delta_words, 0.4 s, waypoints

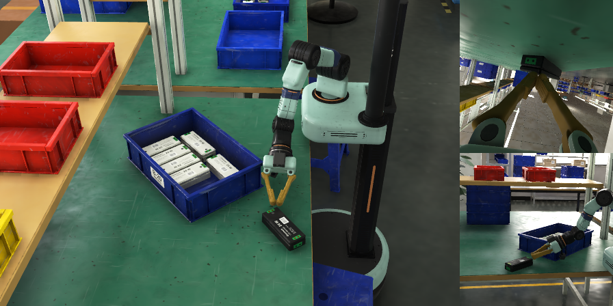R 89 990 1125, -14 49 -86, 99 0 -15, 0. Camera 1038, -2 59 80, 100 3 0

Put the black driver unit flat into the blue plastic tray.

R right 14 up 24 near 20 tipaway 4 ccw 5 tipright 1 open 40
